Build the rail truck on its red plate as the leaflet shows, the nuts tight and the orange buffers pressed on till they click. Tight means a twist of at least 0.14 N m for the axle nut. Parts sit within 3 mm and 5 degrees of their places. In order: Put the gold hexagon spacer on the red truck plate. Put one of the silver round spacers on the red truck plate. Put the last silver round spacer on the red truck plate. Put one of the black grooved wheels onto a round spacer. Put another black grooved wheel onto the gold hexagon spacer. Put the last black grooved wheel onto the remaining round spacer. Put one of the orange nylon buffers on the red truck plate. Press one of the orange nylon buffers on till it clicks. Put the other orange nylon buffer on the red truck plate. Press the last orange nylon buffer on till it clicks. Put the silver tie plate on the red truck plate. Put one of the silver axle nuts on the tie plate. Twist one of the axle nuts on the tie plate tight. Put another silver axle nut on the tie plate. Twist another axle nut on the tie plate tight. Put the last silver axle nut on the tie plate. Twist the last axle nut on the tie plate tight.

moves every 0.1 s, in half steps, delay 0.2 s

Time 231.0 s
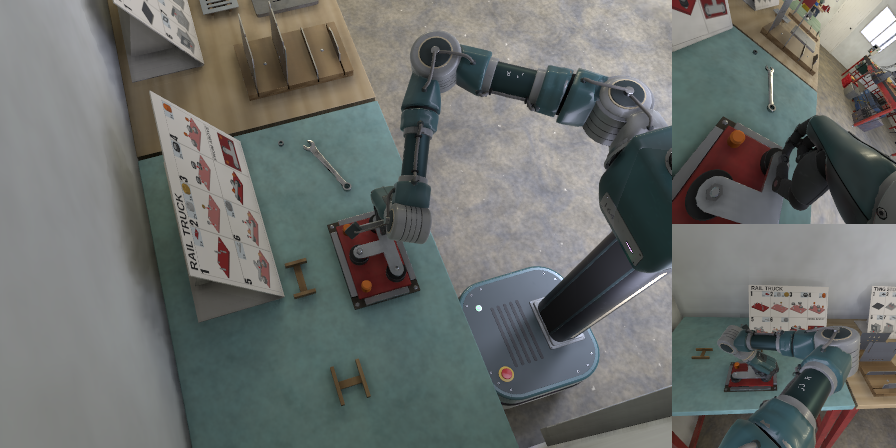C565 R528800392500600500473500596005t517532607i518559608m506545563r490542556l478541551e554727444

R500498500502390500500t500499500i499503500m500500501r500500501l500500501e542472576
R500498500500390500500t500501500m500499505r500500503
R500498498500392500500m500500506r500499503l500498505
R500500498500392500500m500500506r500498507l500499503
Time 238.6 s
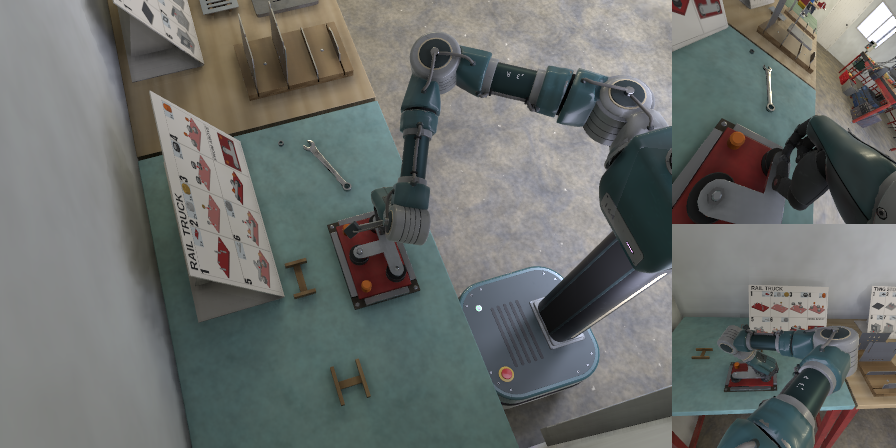C565 R528800392499600501485499599002t518534606i518556608m507545563r490543556l478542551e553728441

Rt501505498i501495497
Rt500501499i500499499
R502498500500494500500t500499500i500501500
R502498500500482500500t500498500i500501500
R502498502500446500500t500497500i500501499e509480524
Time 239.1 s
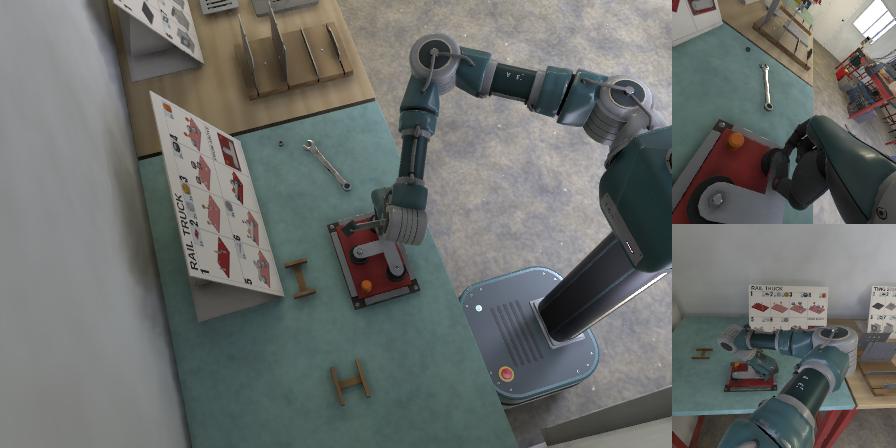C565 R528800392500600500487499599003t518534606i518558608m507545563r490543556l478542551e553728441

R500498502500412500500t500497500i500502499
R502498500502394500500t500497501i499503500e529474561
R502500500502390500500t500498499
R500500498500390500500i500501500e552480584
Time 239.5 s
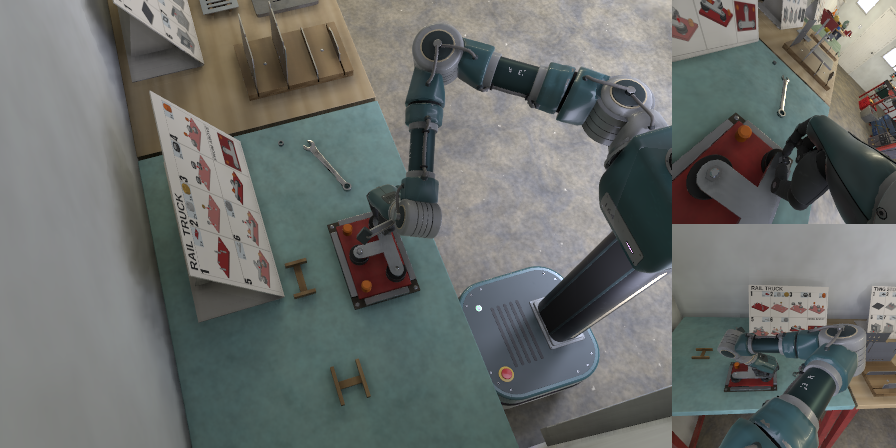C565 R527800392500600500443500582007t518530607i518560607m507545563r490543556l478542551e556723449

R500500498500390500500t500501499i500502500m500499504r500499504l500499503
R500498498500390500500t500502500m500498507r500499503e572486585
R502498498500392500500m500498507r500498507l501498506
R502498496500398500500m500500506r500499504l500499504e563488561
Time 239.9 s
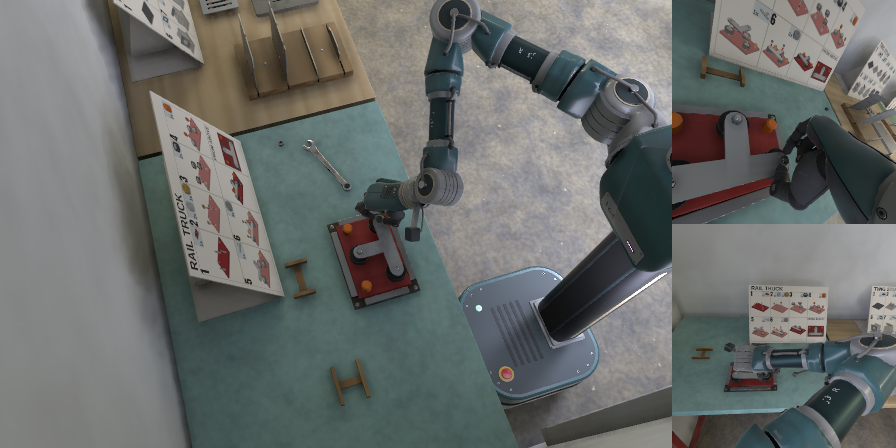C565 R527800392500600501401500516009t518529606i518562608m507544565r490542558l478541552e568719466

R502500498500406500500m500501504l500500503e546478540
R500500498498420500500m499501503r500500502l500500502
R498498496498438500500r500500502
R500498498498450500500m500500501r500500502
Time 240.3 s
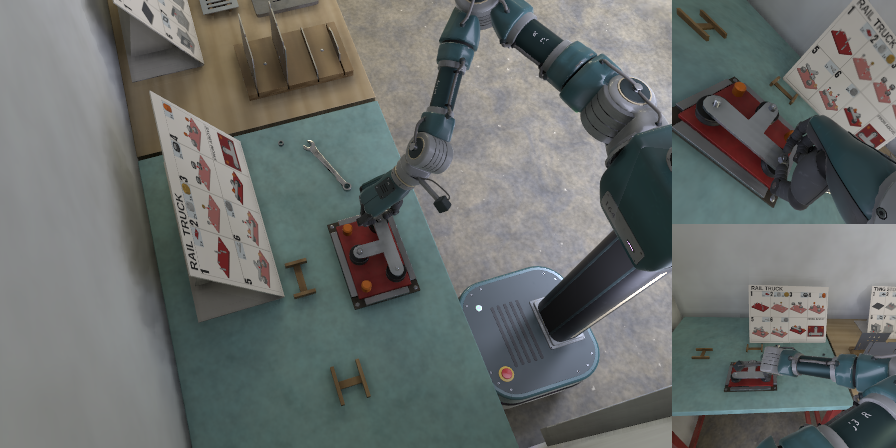C565 R527800392500600502416501446008t518530606i518563608m507543572r490541562l478540557e577716474

R502498498498454500500m500500501r500500502l501500501e496470492
R502498498500454500500e492476490
R500498498502454500500e492502492
R502500496500452500500l500499501e498526502
